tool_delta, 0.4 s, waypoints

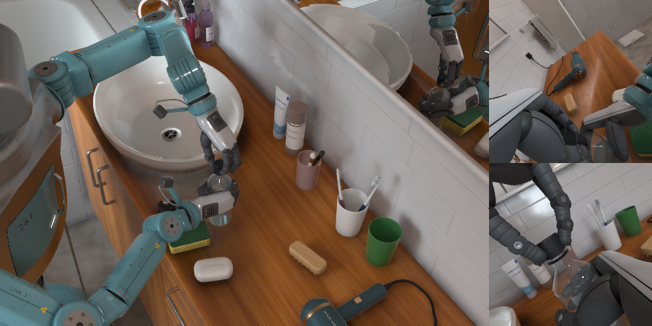R -37 1101 1025, 9 31 95, 100 0 -9, 12, tips 14 28 122, 20 58 122, 3 52 123. L -42 1014 991, -1 100 -2, -77 0 64, 18, tips 16 -29 124, 18 -61 125, 4 -62 124. Camera 1190, 1 71 70, 100 -2 0

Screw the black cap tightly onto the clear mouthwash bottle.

R499501499500500500488t503526492i500486495m502492496 L499501503501500568486t502467486i502522490m501510495
